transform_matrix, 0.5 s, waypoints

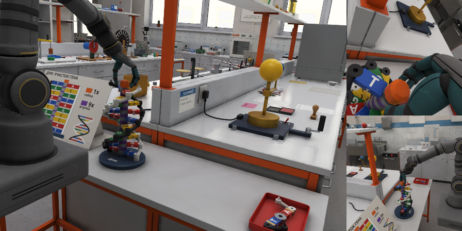R 465 36 300, 2 15 -99, 72 -68 -9, 39, tips 13 13 104, 18 65 105, 3 65 105. Base. Camera -341 -646 487, 83 49 -27, 52 -85 7
matrix: 0.689 0.724 0.024 0.465 0.714 -0.685 0.149 0.036 0.124 -0.085 -0.989 0.300; gripper: 0.039; thumb: 0.013 0.013 0.104; index: 0.018 0.065 0.105; middle: 0.003 0.065 0.105
base: 0.000 0.000 0.000

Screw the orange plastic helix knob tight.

matrix: -0.290 0.949 -0.125 0.468 0.953 0.299 0.057 0.034 0.091 -0.102 -0.991 0.302
